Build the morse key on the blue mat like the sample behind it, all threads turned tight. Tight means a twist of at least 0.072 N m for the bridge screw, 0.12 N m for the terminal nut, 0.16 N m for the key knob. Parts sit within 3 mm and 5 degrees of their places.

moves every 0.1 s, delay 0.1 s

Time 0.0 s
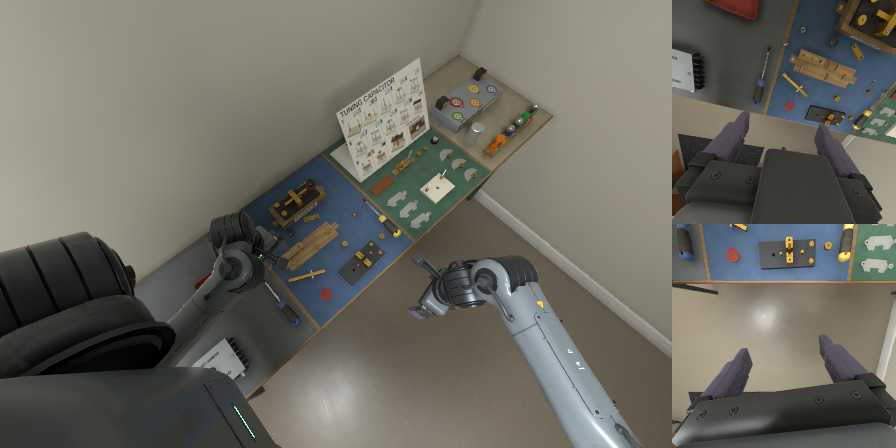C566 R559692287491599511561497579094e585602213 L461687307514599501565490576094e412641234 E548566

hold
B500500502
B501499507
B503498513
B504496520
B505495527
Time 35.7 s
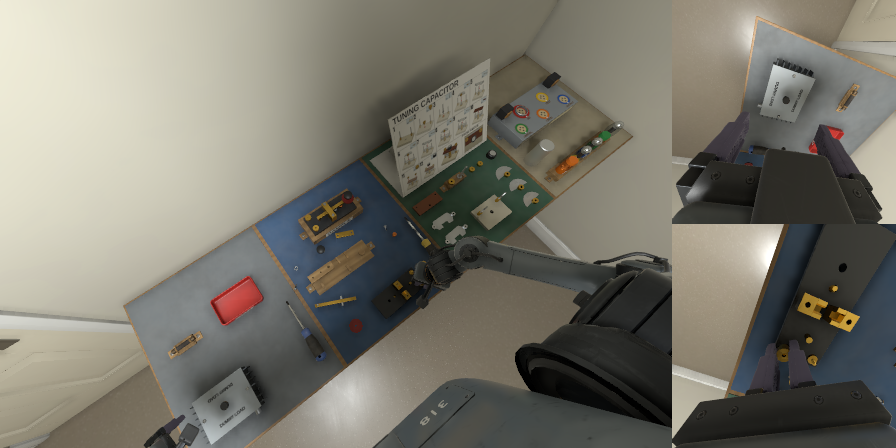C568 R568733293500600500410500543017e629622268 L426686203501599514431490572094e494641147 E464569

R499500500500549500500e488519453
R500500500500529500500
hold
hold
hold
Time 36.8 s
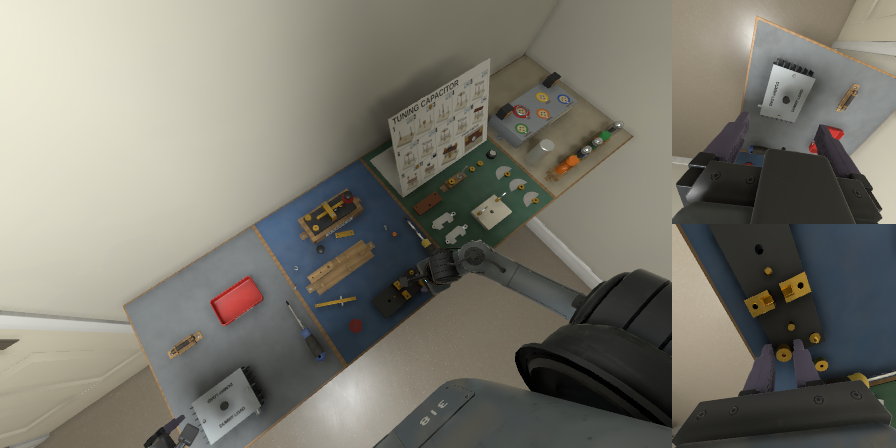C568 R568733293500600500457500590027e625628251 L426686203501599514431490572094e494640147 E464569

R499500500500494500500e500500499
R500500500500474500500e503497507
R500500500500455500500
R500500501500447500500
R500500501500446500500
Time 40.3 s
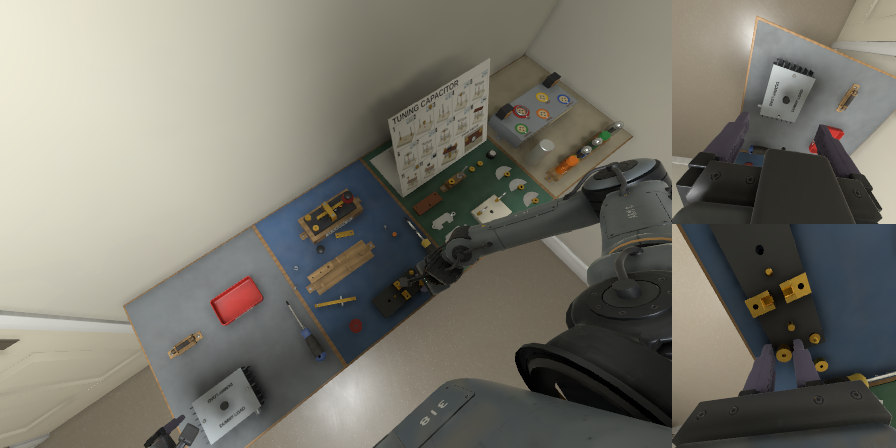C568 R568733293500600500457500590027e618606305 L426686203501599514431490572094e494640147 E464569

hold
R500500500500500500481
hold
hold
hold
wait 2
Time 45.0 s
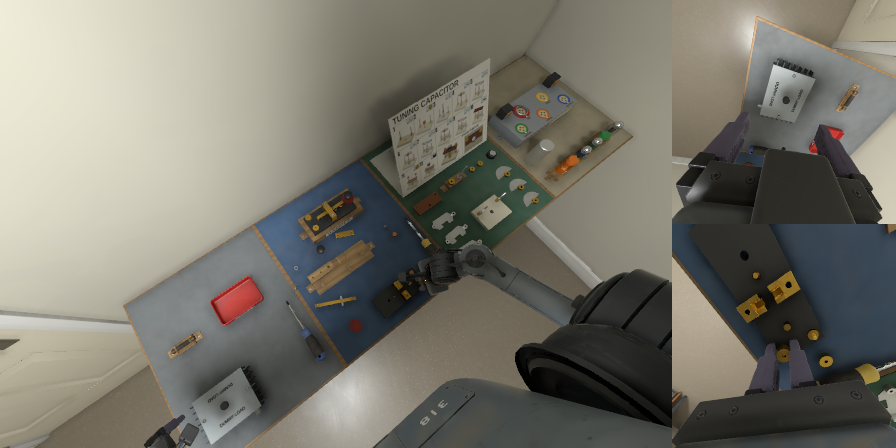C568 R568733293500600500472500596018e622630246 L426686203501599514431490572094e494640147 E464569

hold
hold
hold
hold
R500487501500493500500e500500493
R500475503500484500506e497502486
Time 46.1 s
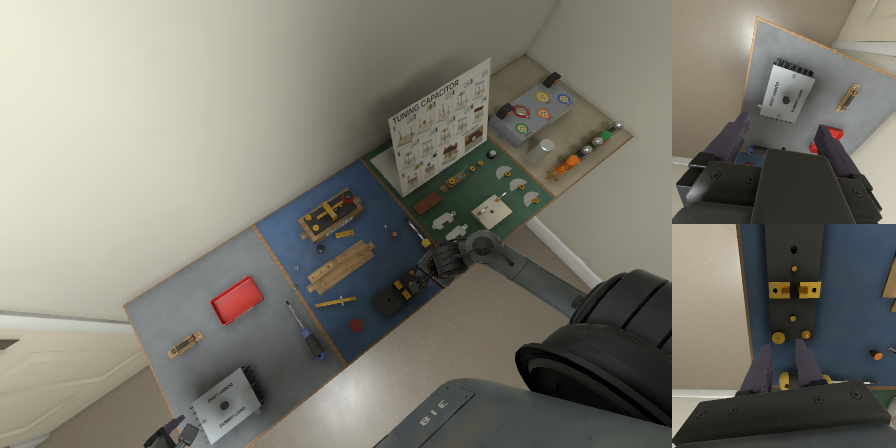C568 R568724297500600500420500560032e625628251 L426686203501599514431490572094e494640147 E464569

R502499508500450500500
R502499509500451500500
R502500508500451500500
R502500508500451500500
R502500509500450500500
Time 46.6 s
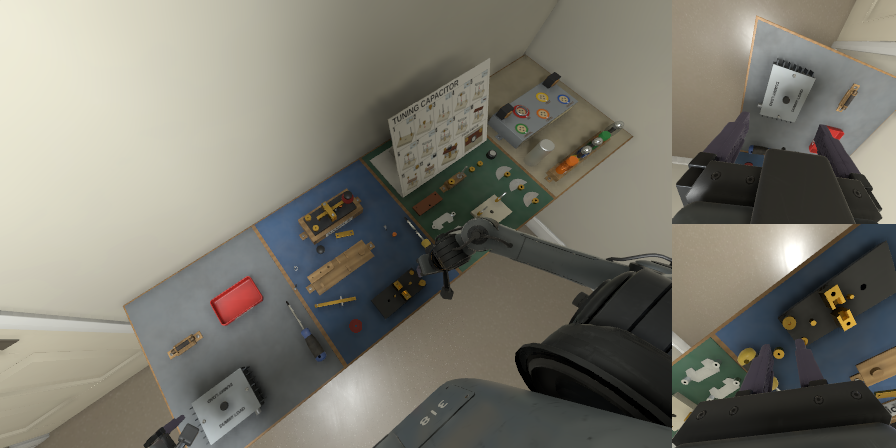C568 R569724301500600501405500470032e630619269 L426686203501599514431490572094e494640147 E464569

R502500509500450500500
R502501508500451500500
R502502508500450500500
R502502509500450500500
R502504508500452500500
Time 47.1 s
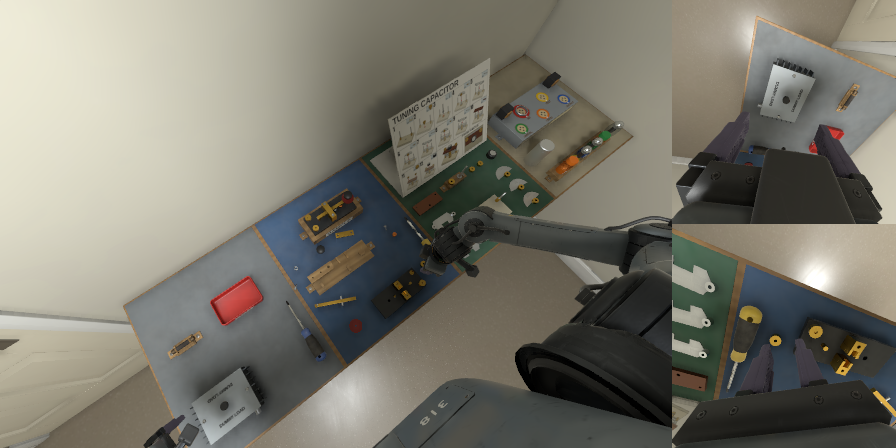C568 R571724306500600501469500405032e630612283 L426686203501599514431490572094e494640147 E464569

R502507507500456500500
R502513505500470500500
R500517503500484500500
R500512500
R500504500500499500500
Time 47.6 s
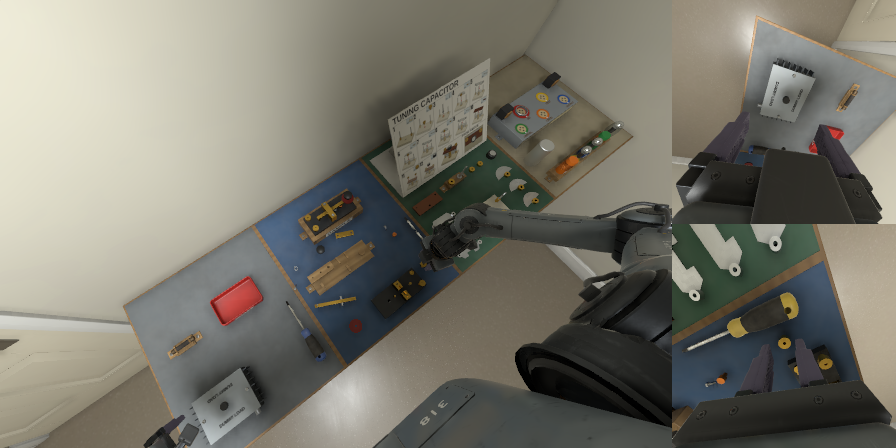C568 R572730309500600500535500406032e627612288 L426686203501599514431490572094e494640147 E464569

hold
hold
hold
R500507499
R500514499
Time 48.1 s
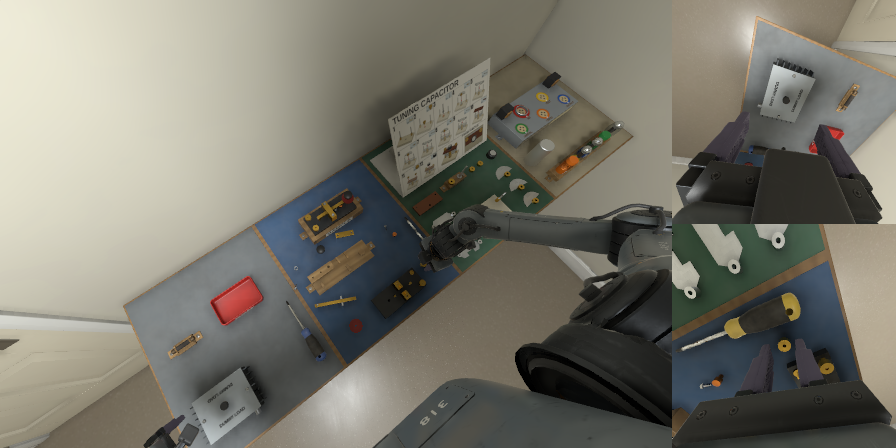C568 R572731309500600500536500407032e627613288 L426686203501599514431490572094e494640147 E464569

R499514499
R499511500
R500506501
R500502500
hold
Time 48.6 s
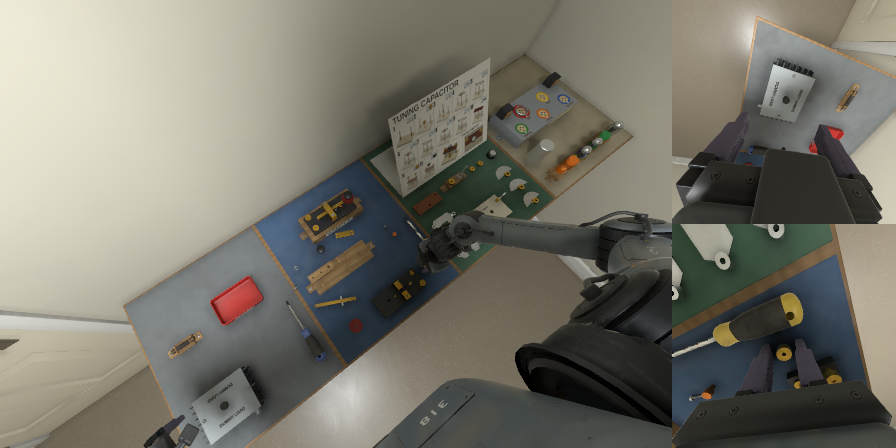C568 R571737309500600500536500407032e625617286 L426686203501599514431490572094e494640147 E464569

R500500500500500500476
hold
hold
hold
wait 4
R499489499500491500500
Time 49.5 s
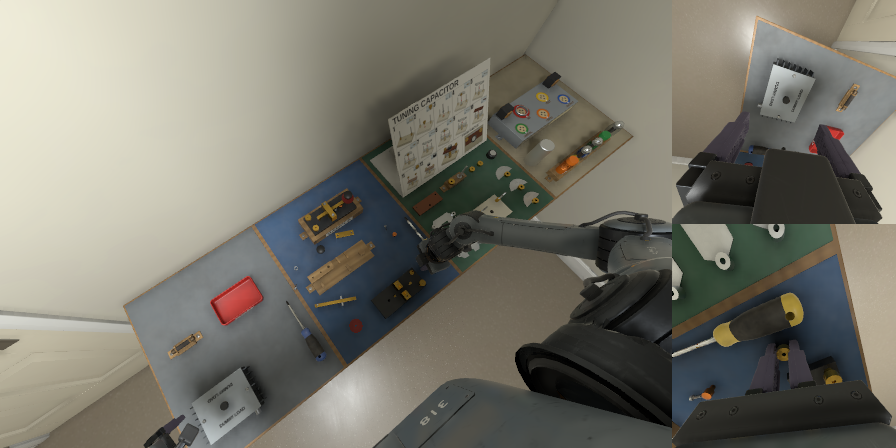C568 R571737309500600500536500407017e625617286 L426686203501599514431490572094e494640147 E464569

R498479498500481500500
R497481499500469500500
R495488497500459500500
R494492495500454500500
R495494496500453500500
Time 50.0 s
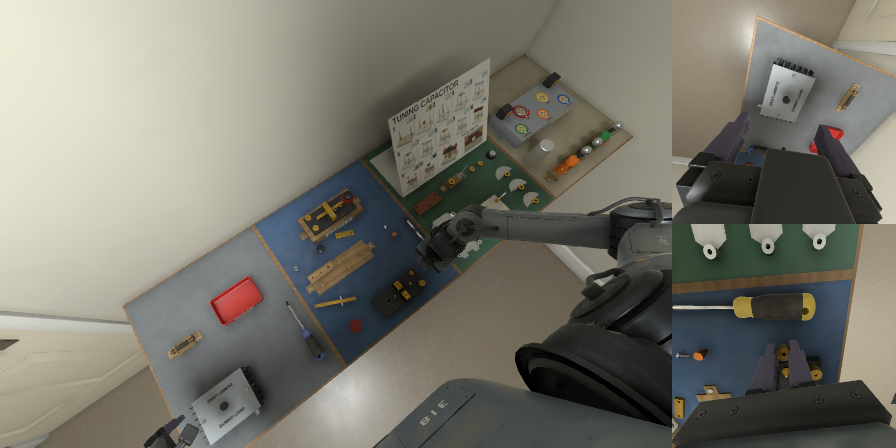C568 R570729308500600500573500432017e626611291 L426686203501599514431490572094e494640147 E464569

R495495497500453500500
R494496497500453500500
R494496496500453500500
R495496496500453500500
R495496497500453500500
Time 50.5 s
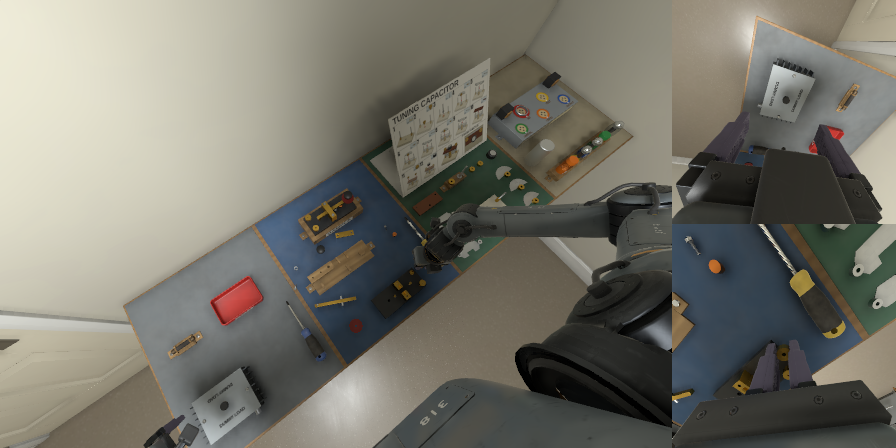C568 R567727306500600500599500515017e625608296 L426686203501599514431490572094e494640147 E464569

R495496497500453500500
R495496496500453500500
R495497496500453500500
R495498497500453500500
R494498497500453500500
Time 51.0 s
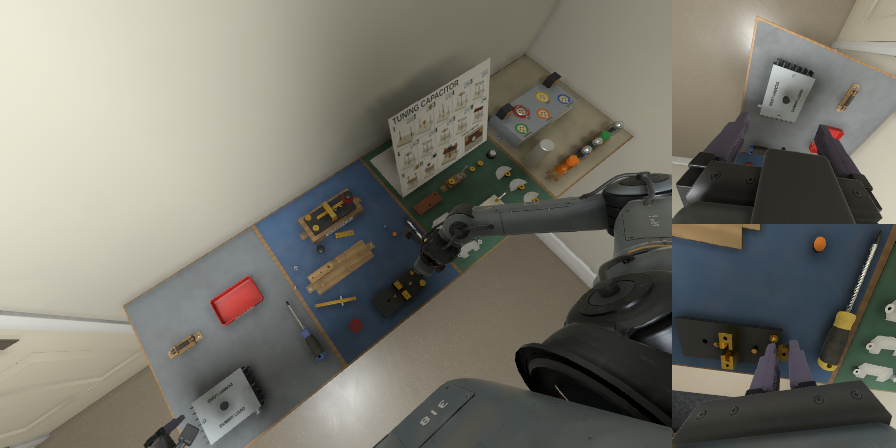C568 R564725304500600500549500587017e623606300 L426686203501599514431490572094e494640147 E464569

R494498496500454500500
R495500496500456500500
R497505497500466500500
R498509498500478500500
R498506499500489500500
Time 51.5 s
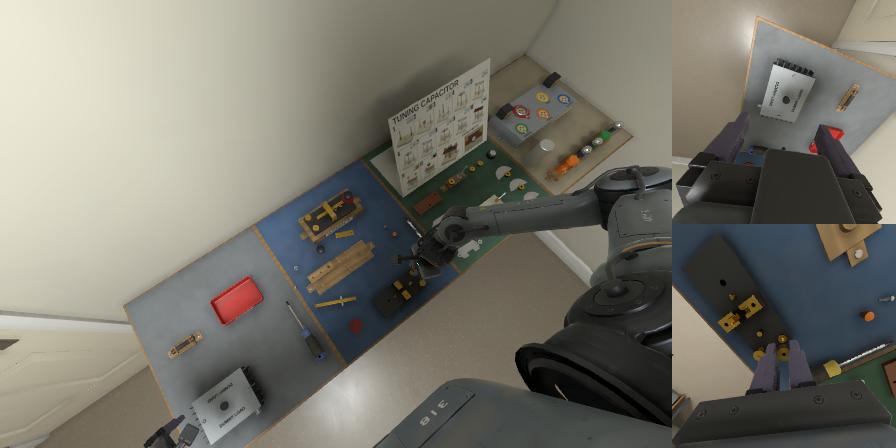C568 R561725302500600500471500596017e620606303 L426686203501599514431490572094e494640147 E464569

hold
hold
hold
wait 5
R500502500
R500503499
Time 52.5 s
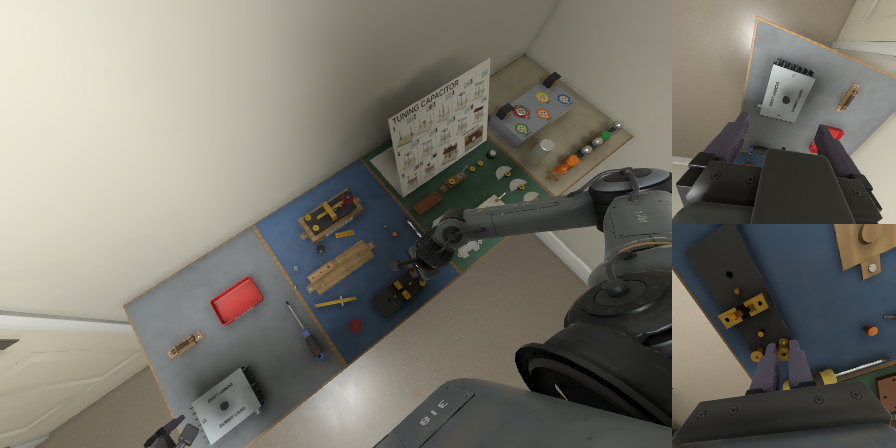C568 R561726302500600500462500592017e619607303 L426686203501599514431490572094e494640147 E464569

R500504499
R500505499
R500506500
R500505500
R500503500
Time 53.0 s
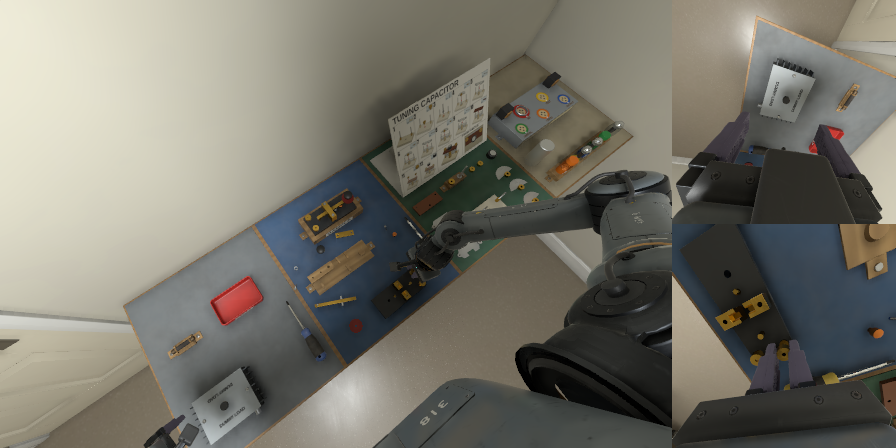C568 R561729302500600500462500592017e619609302 L426686203501599514431490572094e494640147 E464569

hold
hold
hold
R500502500
R500504500
R500504500
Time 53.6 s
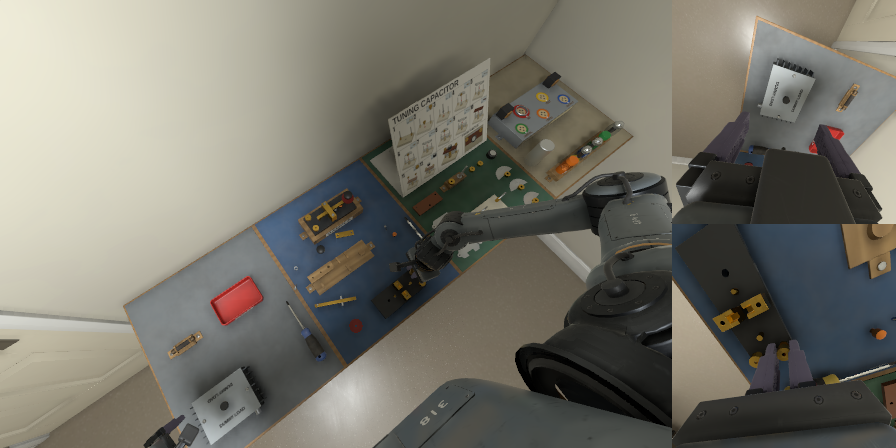C568 R561730302500600500462500592017e618609302 L426686203501599514431490572094e494640147 E464569

R500504500
R500503500
hold
hold
R500501500500523500500
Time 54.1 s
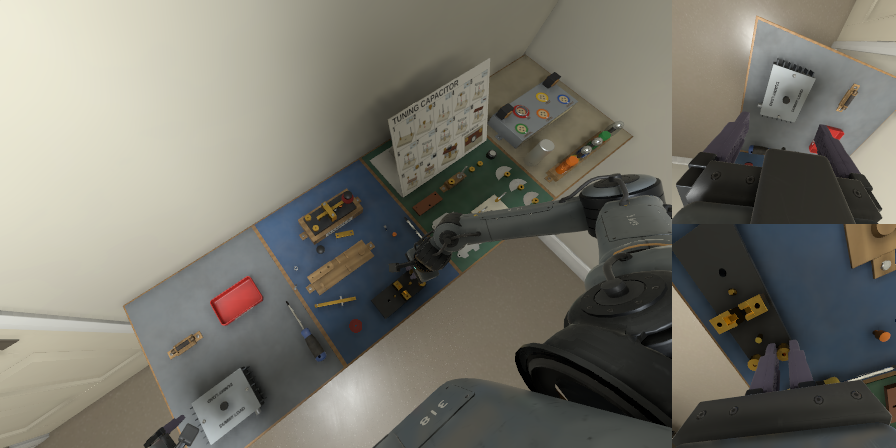C568 R561732302500600500462500592017e618610302 L426686203501599514431490572094e494640147 E464569

R500501500500546500500
R500501500500554500500
R500501500500555500500
R500501500500556500500
R500501500500556500500
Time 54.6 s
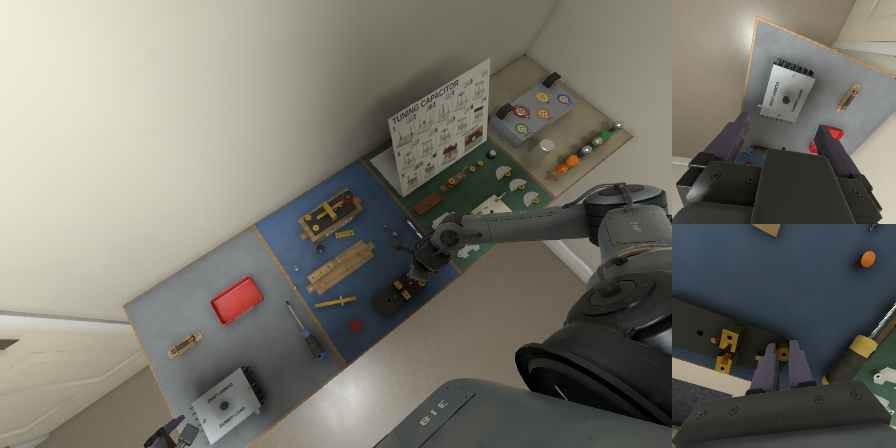C568 R561732302500600500545500589017e619612298 L426686203501599514431490572094e494640147 E464569

R500501500500556500500
R500501500500556500500
R500501500500555500500e505509484
R500501500500555500500
R500501500500556500500
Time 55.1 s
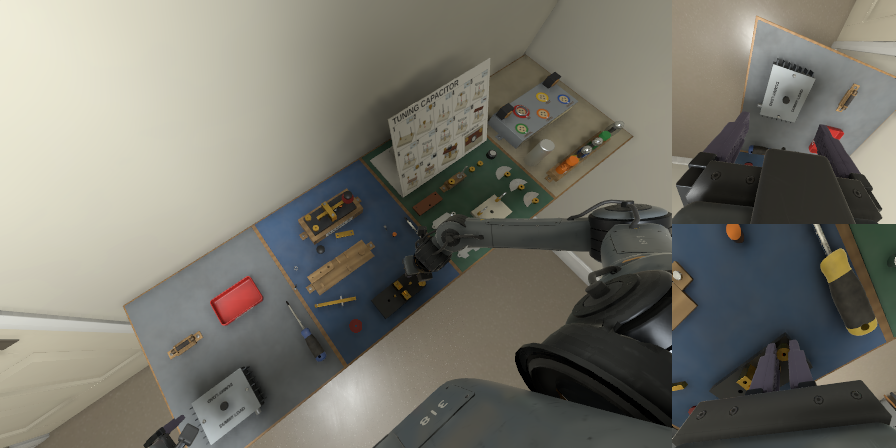C568 R561732302500600500600500506017e622616292 L426686203501599514431490572094e494640147 E464569

R500501500500556500500
R500501500500555500500
R500501500500555500500
R500501500500556500500
R500501500500556500500e500514472
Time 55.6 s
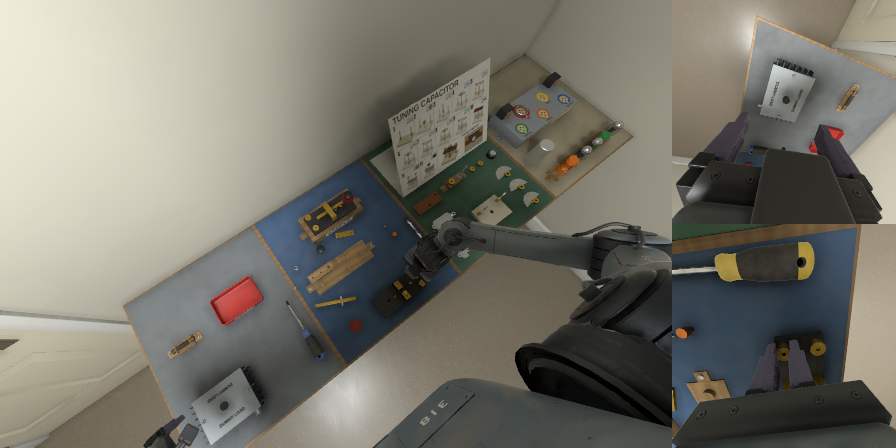C568 R561732302500600500555500416017e623621283 L426686203501599514431490572094e494640147 E464569

R500501500500555500500
R500501500500555500500
R500501500500556500500
R500501500500556500500
R500501500500555500500
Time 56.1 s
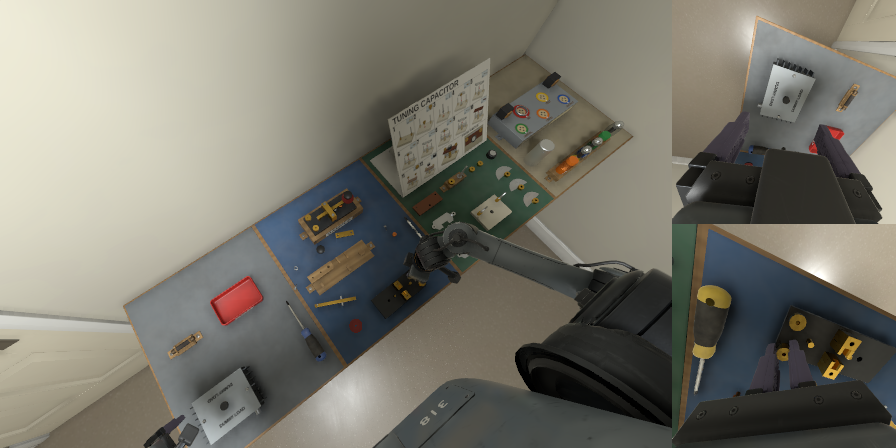C568 R561732302500600500455500411017e622628267 L426686203501599514431490572094e494640147 E464569

R500501500500555500500
R500501500500556500500
R500501500500556500500
R500501500500555500500
R500501500500555500500
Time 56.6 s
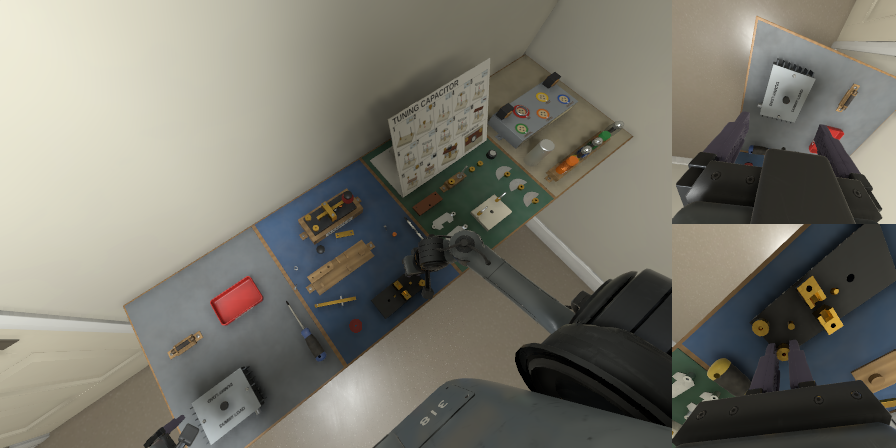C568 R561732302500600500400500494017e612637247 L426686203501599514431490572094e494640147 E464569

R500501500500555500500
R500501500500556500500
R500501500500556500500
R500501500500552500500
R500501500500532500500
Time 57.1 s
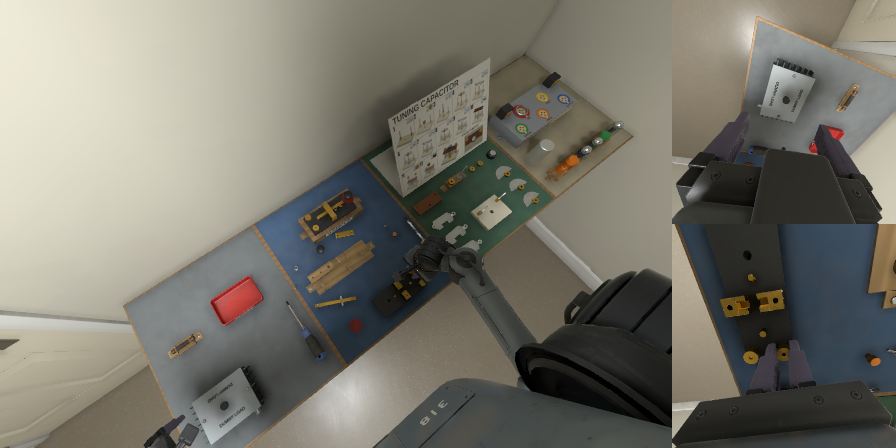C568 R561732302500600500445500583017e594643228 L426686203500599514431490572094e494640147 E464569

R500501500500512500500
hold
hold
R500501500500500500510
hold
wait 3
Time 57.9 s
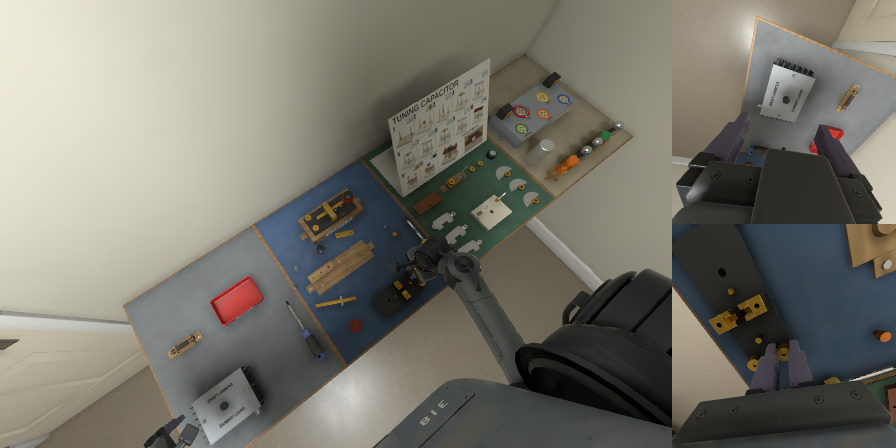C568 R561732302500600500462500592017e588644224 L426686203501599514431490572094e494640147 E464569

hold
R500500500500496500500
R499500500500476500500e515499511
R500500500500456500500
R502500501500447500500
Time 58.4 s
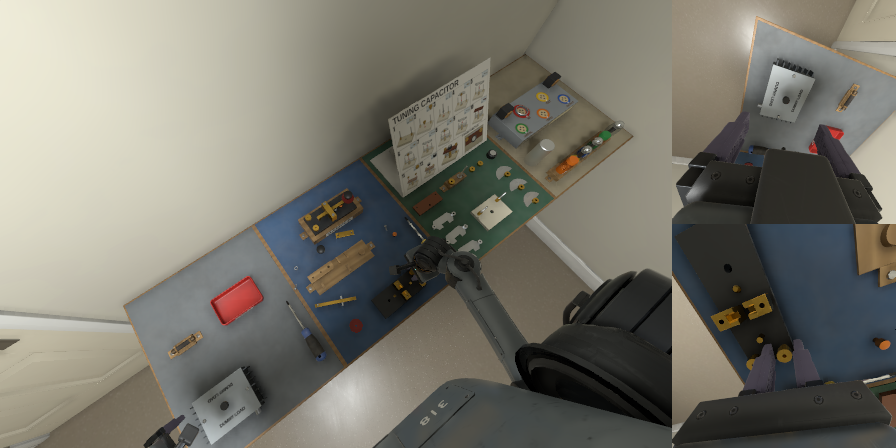C568 R561732301500600500448500585027e592643226 L426686202500599514431490572094e494640147 E464569

R500500500500445500500e534492531
R499500500500446500500
R501500500499446500500 L500500500
R501500500499446500500
R500500500499446501500
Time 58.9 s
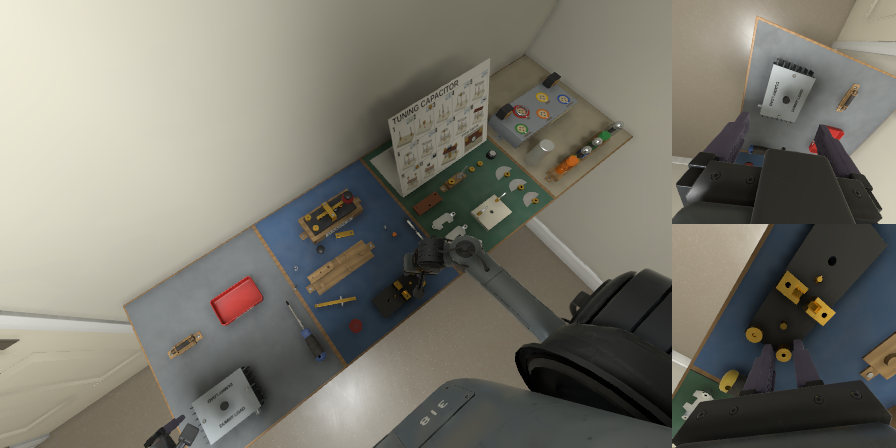C568 R561732302501600501400501498027e610639243 L426686203501599514431490572094e494641147 E464569

R499500500500446501500
R500500500500446500500
R500500500500446500500
R500500501500446500500
R500500500500446500500
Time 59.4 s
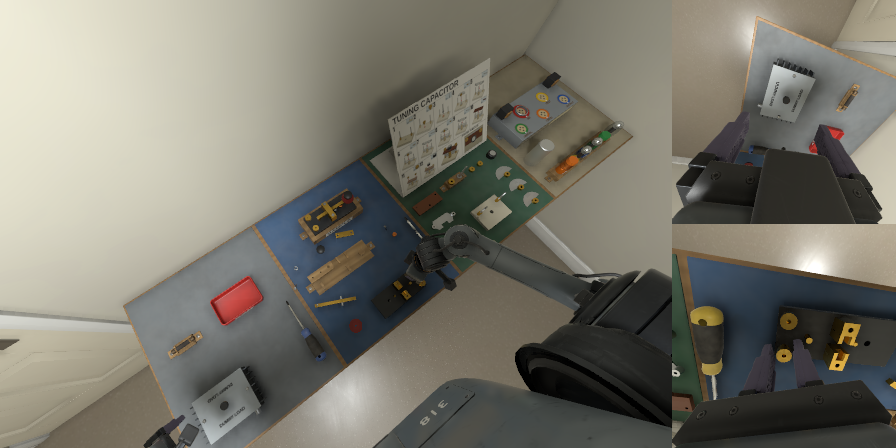C568 R561732302500600500451500413027e621630264 L426686203501599514431490572094e494640147 E464569

R500500500499446500500
R499499500499446500500
R499499500500445500500
R500500500500445500500
R500500500500446500500
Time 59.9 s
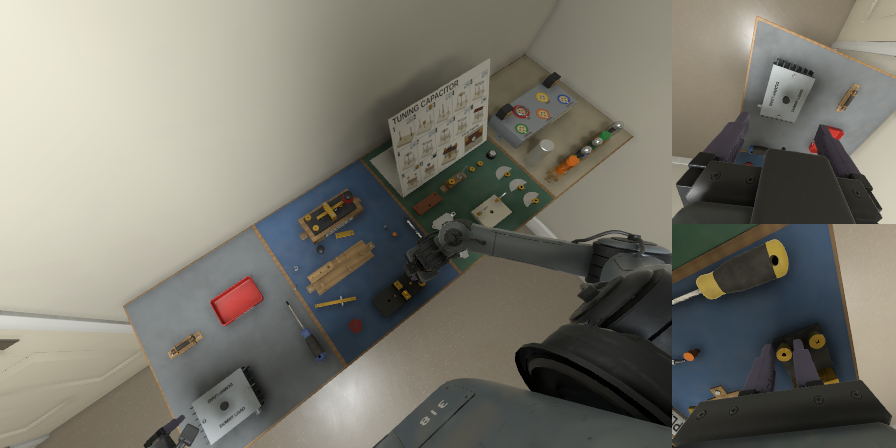C568 R561732302500600500551500414027e623622281 L426686203501599514431490572094e494640147 E464569

R500500501500446501500
R500500500500446500500
R500500500500445500500
R499500499500445500500
R500500500500445500500
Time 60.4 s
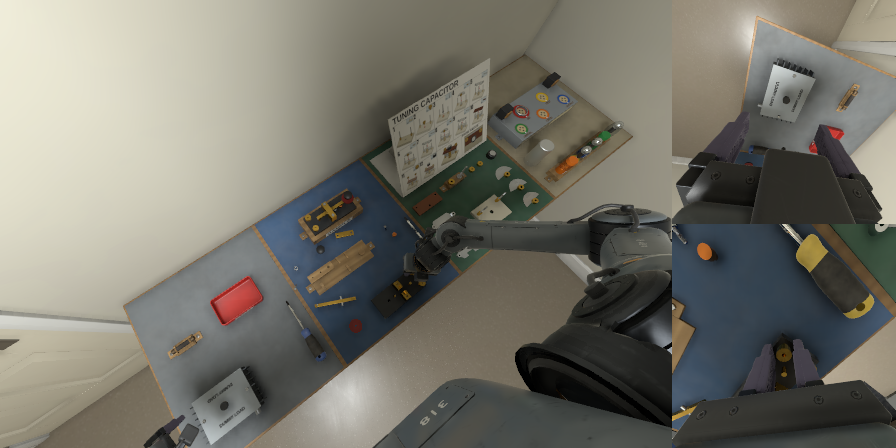C568 R561732302500600500600500501027e622616291 L426686203501599514431490572094e494640147 E464569

R500500500500446500500
R501500501500446500500
R500500500500445500500
R500500500500445500500
R500500500500445500500
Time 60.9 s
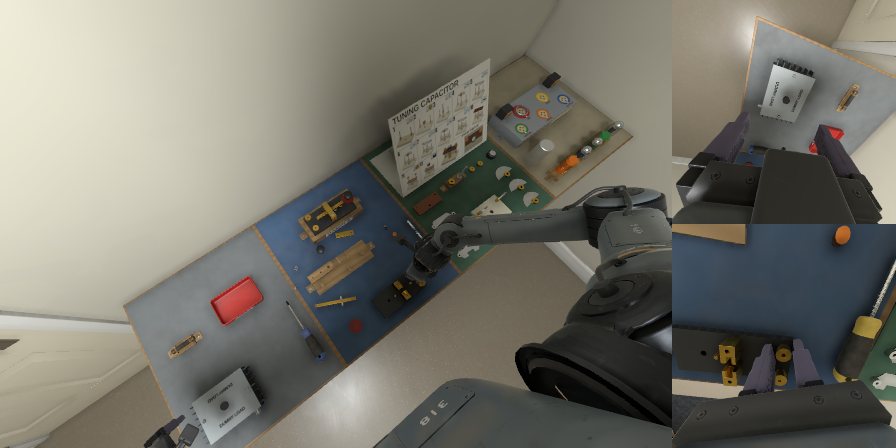C568 R561732302500600501549500587027e619613298 L426686203501599514431490572094e494640147 E464569

R500500500499446500500
R499500500499449500500
R500500500500468500500
hold
R500500500500499500500
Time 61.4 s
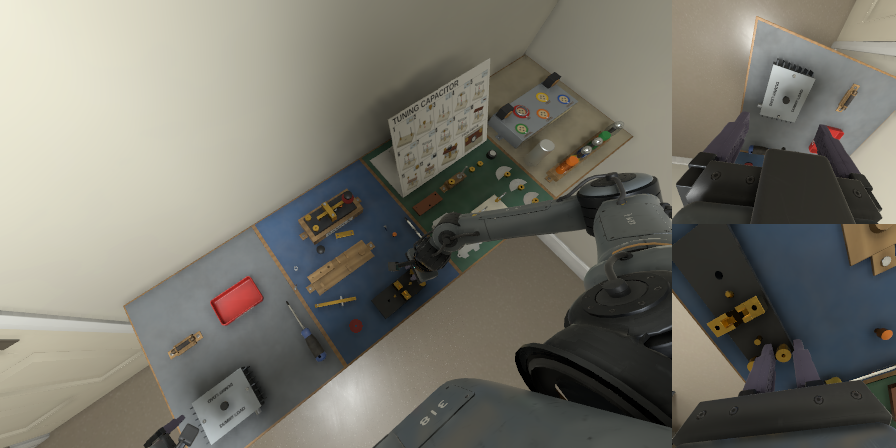C568 R561732302500600500462500593027e617610302 L426686203501599514431490572094e494640147 E464569

hold
hold
hold
R500500499500500500481
hold
R500500500
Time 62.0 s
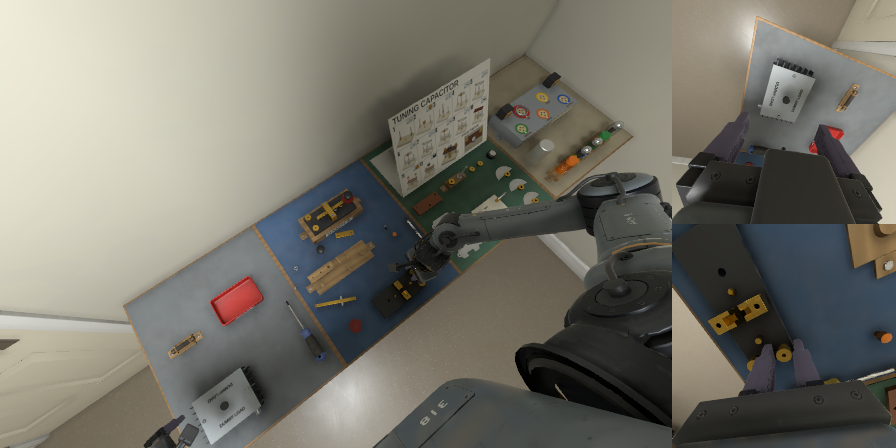C568 R561732302500600500461500592027e617610302 L426686203501599514431490572094e494640147 E464569

hold
hold
hold
R500500500500513500500
R500500500500535500500
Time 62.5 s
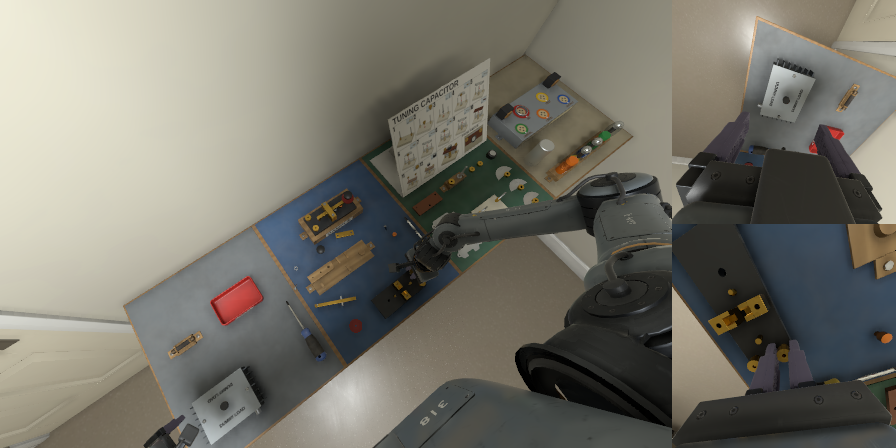C568 R561732302500600500464500593017e617610303 L426686203501599514431490572094e494640147 E464569

R500500500500549500500
R500500500500554500500e506506488
R500500500500555500500
R500500500500555500500
R500500500500554500500
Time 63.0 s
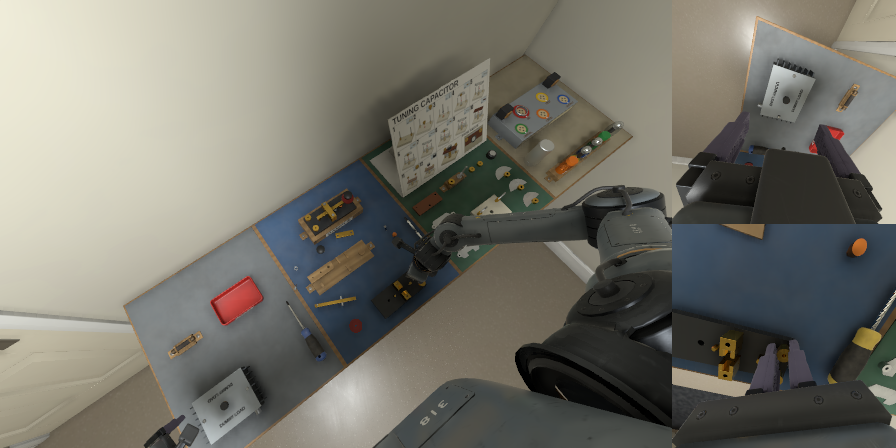C568 R561732302500600500555500584017e619613298 L426686203501599514431490572094e494640147 E464569

R500500500500554500500
R500500500500555500500
R500500500500555500500
R500500500500555500500
R500500500500555500500
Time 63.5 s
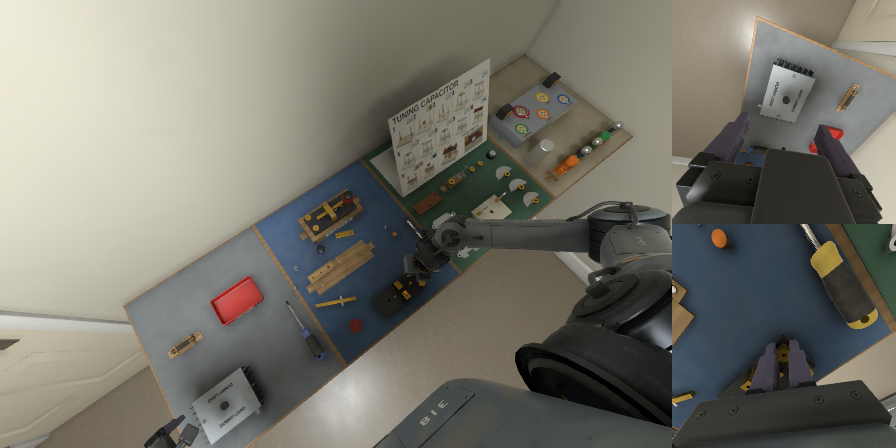C568 R561732302500600500600500495017e621616291 L426686203501599514431490572094e494640147 E464569

R500500500500555500500
R500500500500554500500
R500500500500554500500e502512478
R500500500500555500500
R499500500500555500500
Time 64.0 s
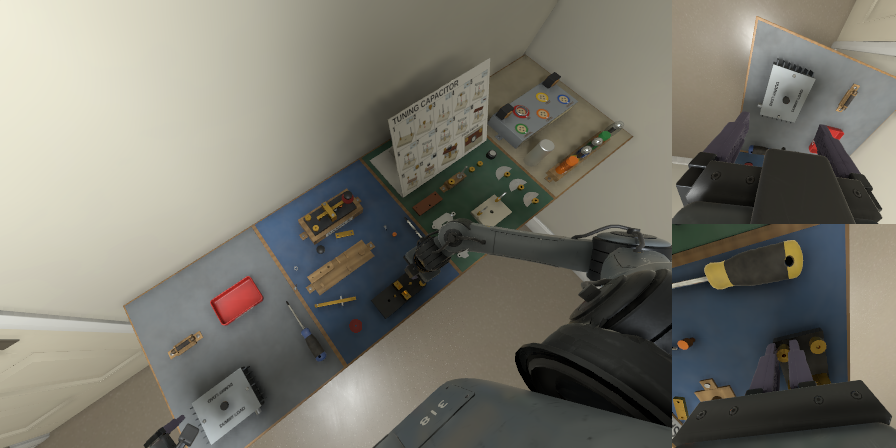C568 R561732302500600500545500411017e623621282 L426686203501599514431490572094e494640147 E464569

R499500500500554500500
R499500500500555500500
R499500500500555500500
R499500500500554500500
R499500500500554500500
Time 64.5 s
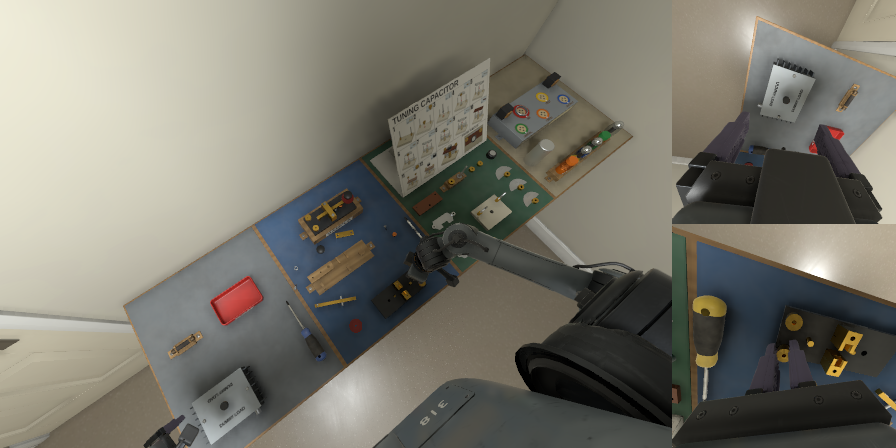C568 R561732302500600500445500416017e622629267 L426686203501599514431490572094e494640147 E464569

R499500500500555500500
R499500500500555500500
R499500501500554500500
R499500501500554500500
R499500501500554500500
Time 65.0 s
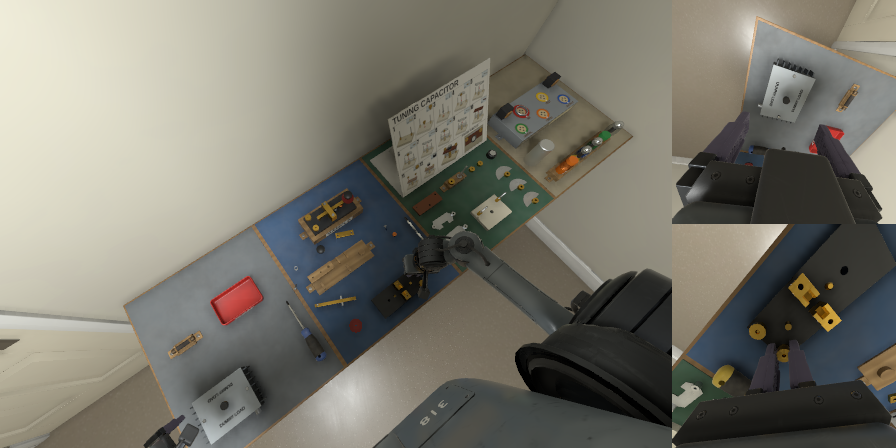C568 R561732302500600500400500506017e612638246 L426686202501599514431490572094e494640147 E464569

R499500501500554500500
R499500501500554500500
R499500501500554500500
R499500500500542500500
R499500500500520500500
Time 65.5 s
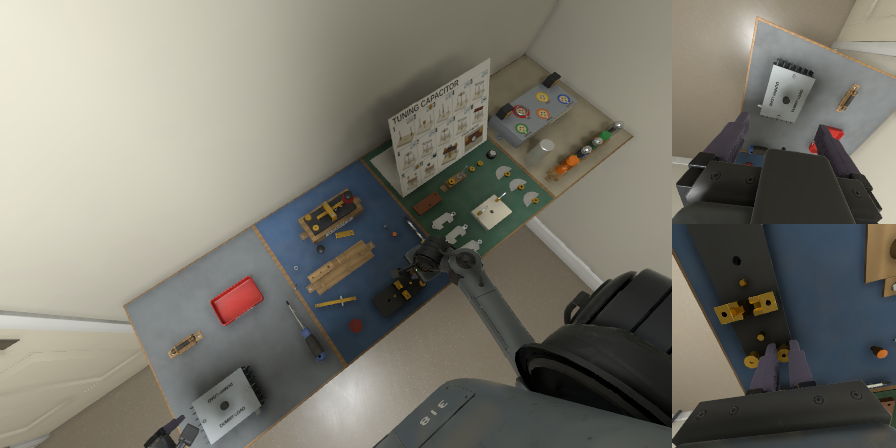C568 R561733302500600500453500588017e593643228 L426686202500599514431490572094e494640147 E464569

hold
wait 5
R498500500
hold
hold
R498500500500500500510
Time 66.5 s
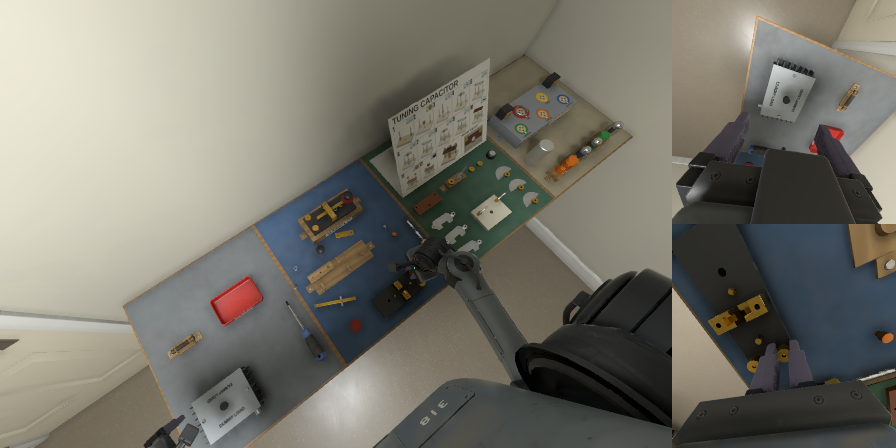C568 R561732302500600500461500592017e590644225 L426686203501599514431490572094e494640147 E464569

hold
hold
hold
R501500501500488500500
R501500501500465500500e522497515
R501499500500450500500
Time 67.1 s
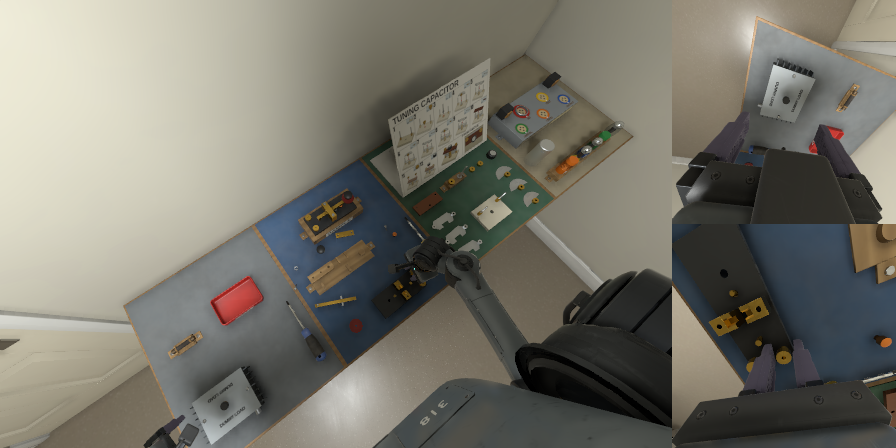C568 R560733302500600500455500589027e591643226 L426686202501599514431490572094e494640147 E464569

R501499500500446500500e535493529
R500501499500445500500
R501501499499446500500
R500500500499446500500
R499499501500446501500
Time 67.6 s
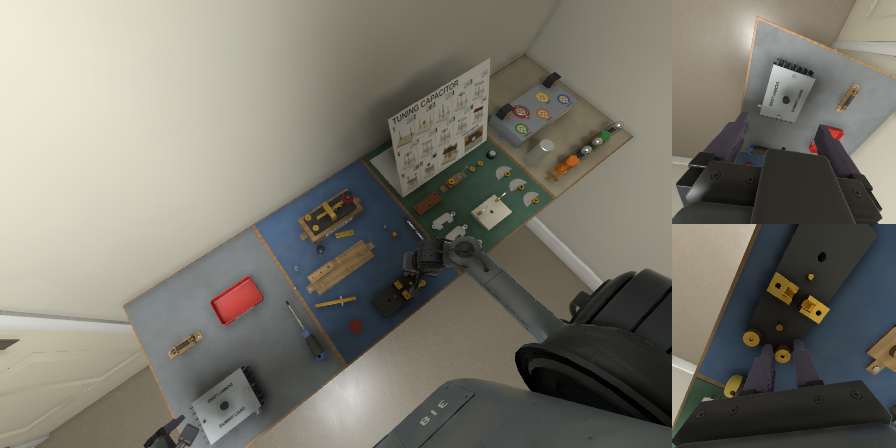C568 R561733302501600500400500509027e609639243 L426686203501599514431490572094e494640147 E464569

R500500500500446501500
R501500499499446500500
R500500500500446500500
R500500501500446500500
R500500500500446500500
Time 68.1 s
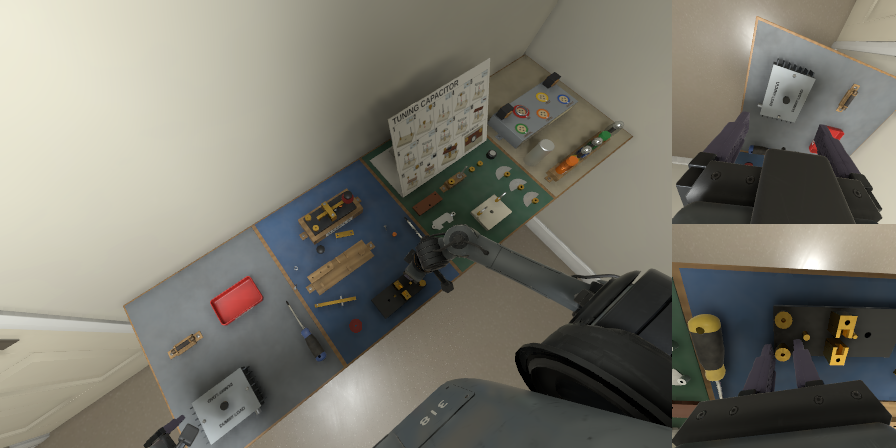C568 R561732302500600500442500418027e621630264 L426686203501599514431490572094e494640147 E464569

R500500500500446500500
R500500500500445500500
R500499500500446500500
R499499500499446500500
R499500500499445500500
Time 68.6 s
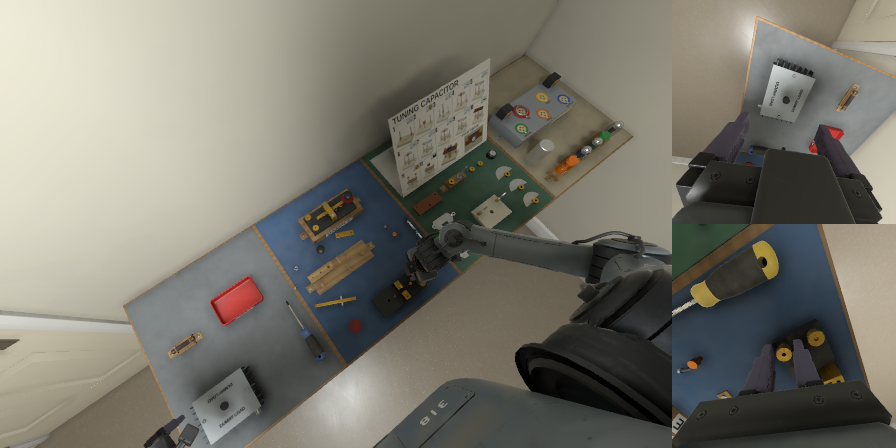C568 R561732302500600501542500409027e623622280 L426686203501599514431490572094e494640147 E464569

R500500500500446500500
R501500500500446500500
R500500500500445500500
R500500500500445500500
R500500500500446500500
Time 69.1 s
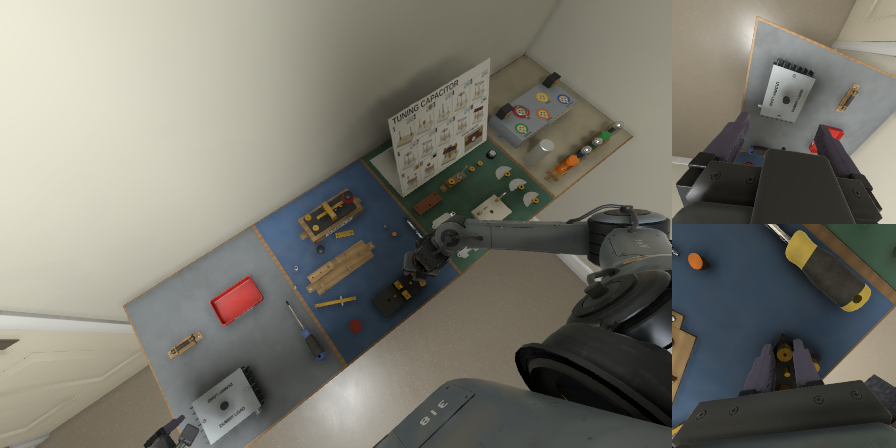C568 R561732302500600500600500491027e621617291 L426686203501599514431490572094e494640147 E464569

R500500500500446500500
R500500500500445500500
R500500500499445500500
R499500500499446500500
R500500501500446501500
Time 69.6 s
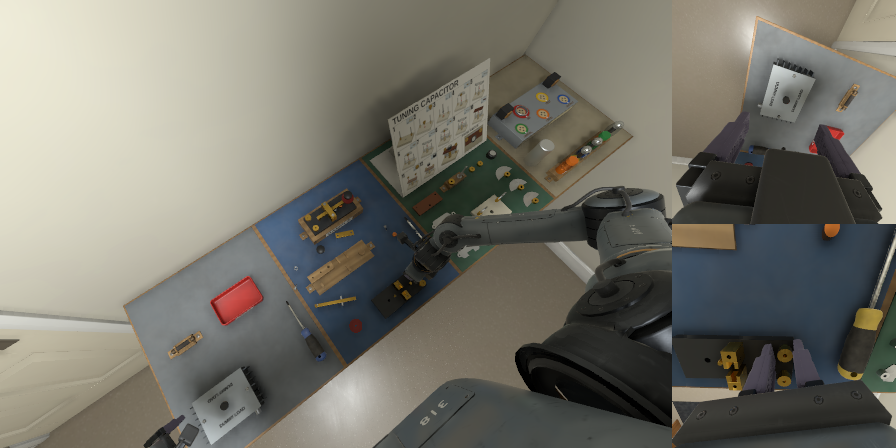C568 R561732302500600500558500582027e619613298 L426686203501599514431490572094e494640147 E464569

R500500500500445501500
R500500500500445500500
R499500500500458500500
R500500500500480500500
hold
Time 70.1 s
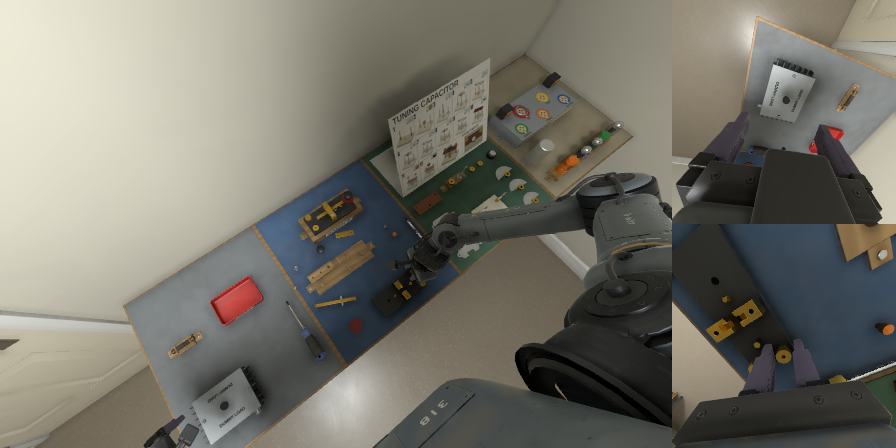C568 R561733302500600500466500594027e617610303 L426686203501599514431490572094e494640147 E464569

hold
hold
R500500500500500500481
hold
hold
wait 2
